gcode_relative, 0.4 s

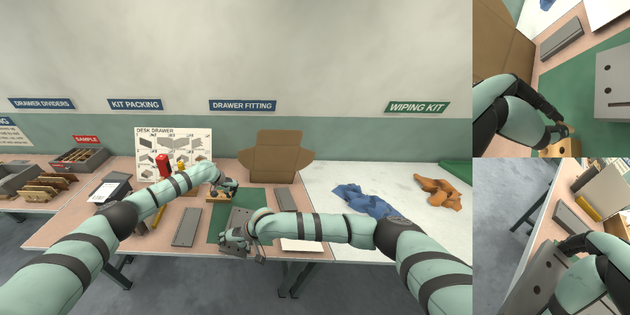R 395 23 36, 0 0 -100, 26 96 0, 81, tips 13 -17 99, 18 93 102, 3 93 104. L 597 42 75, 0 1 -100, -49 87 1, 0, tips 13 -29 104, 15 -45 106, 5 -37 55. Base. Camera 127 3 631, 81 3 -59, 3 -100 0

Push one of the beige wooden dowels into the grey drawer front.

T2 G91 G1 X-48.7 Y-31.4 Z15.1 A-0.3 B-0.3 C0.1 S0.0
T2 M100 (middle) 0.0 -0.5 -1.0
